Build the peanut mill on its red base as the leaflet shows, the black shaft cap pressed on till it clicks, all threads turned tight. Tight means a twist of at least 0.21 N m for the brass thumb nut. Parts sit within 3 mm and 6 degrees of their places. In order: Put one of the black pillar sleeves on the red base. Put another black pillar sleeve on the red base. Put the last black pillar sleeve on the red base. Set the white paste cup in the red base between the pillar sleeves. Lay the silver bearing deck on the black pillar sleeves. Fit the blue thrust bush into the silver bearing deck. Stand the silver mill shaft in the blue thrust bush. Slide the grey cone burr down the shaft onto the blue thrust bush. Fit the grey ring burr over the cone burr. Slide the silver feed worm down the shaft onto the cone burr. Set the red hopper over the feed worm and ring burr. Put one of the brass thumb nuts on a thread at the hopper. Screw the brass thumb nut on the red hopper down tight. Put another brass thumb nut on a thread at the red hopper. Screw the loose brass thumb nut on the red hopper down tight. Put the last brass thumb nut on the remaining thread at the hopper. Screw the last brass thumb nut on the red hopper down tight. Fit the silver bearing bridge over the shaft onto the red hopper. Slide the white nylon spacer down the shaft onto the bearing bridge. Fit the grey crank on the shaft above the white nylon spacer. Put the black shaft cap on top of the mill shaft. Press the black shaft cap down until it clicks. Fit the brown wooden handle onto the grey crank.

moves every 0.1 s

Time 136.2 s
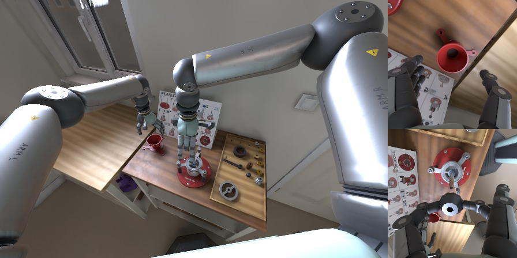C545 R494610339500600501490500400038t500469630i523589640m500525630r477579644e563513318 L436639380500600500400500490114t500566645i523435647m500435647r477435647e420544309

hold
hold
R500498499
hold
hold
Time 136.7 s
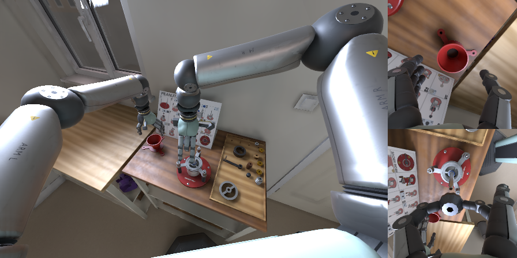C545 R494610339499600500490500400038t500469630i523589640m500525630r477579644e563513319 L436639380500600500400500490114t500566645i523435647m500435647r477435647e420544310

Rt500522487m500470484r500499501
hold
hold
R506500497503500499500
R512501496506500497500
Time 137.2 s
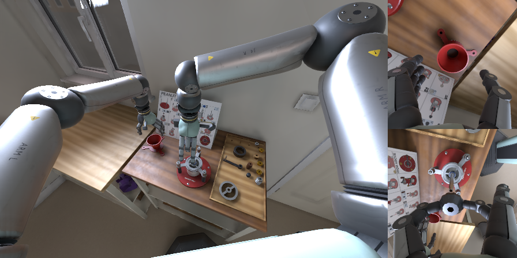C545 R496611338500600503490503401038t500470630i523589640m500526631r477578645e564513318 L436639380500600500400500490114t500566645i523435647m500435647r477435647e420544310

R515503496507500496500
R513505496506499497500
R508507497504499498500
R503507498
R500507498
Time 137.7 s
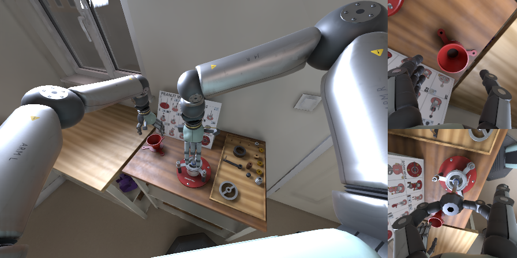C545 R500614338504599511492511401038t500470630i523589640m500526631r477578645e564513318 L436639380500600500400500490114t500566645i523435647m500435647r477435647e420544310

R500506499
R500503499
hold
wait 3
R501499499
R502499498
